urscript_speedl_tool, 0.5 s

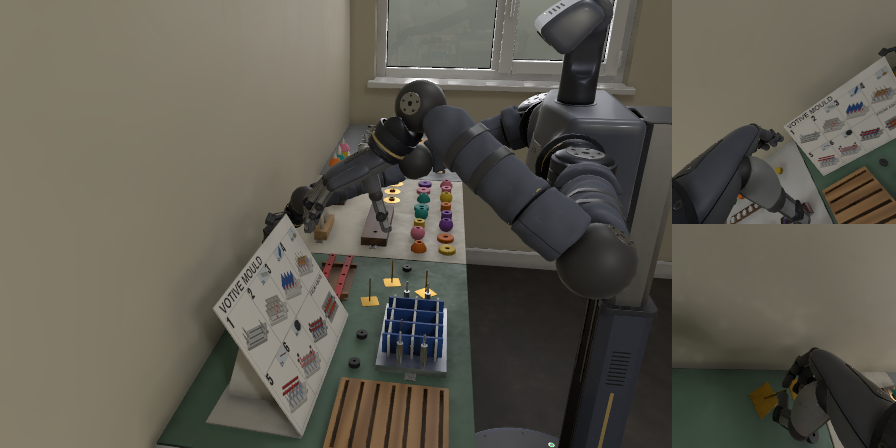R -170 759 1461, 0 100 0, -73 0 69, 0, tips 18 36 106, 18 58 108, 7 44 74, -10 40 66, -22 39 59. L 18 386 860, 0 100 0, 98 0 -17, 96, tips 15 12 123, 21 -106 124, 4 -106 125, -13 -107 122, -28 -104 102. Base. Camera 813, 0 41 91, 100 1 0

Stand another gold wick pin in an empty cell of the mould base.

speedl(in_tool([0.000, 0.000, 0.004, 0.00, 0.00, 0.00]), a=5) # right
rq_move(255) # right
set_thumb([0.000, 0.000, 0.000]) # right
set_index([0.002, -0.009, -0.002]) # right
set_middle([0.000, 0.000, 0.000]) # right
set_ring([0.000, 0.000, 0.000]) # right
set_little([0.000, 0.000, 0.000]) # right
speedl(in_tool([0.000, 0.000, 0.000, 0.00, 0.00, 0.00]), a=5) # left
rq_move(0) # left
set_thumb([0.000, 0.000, 0.000]) # left
set_index([0.000, 0.000, 0.000]) # left
set_middle([0.000, 0.000, 0.000]) # left
set_ring([0.000, 0.000, 0.000]) # left
set_little([0.000, 0.000, 0.000]) # left
set_base([0.000, 0.000, 0.000])
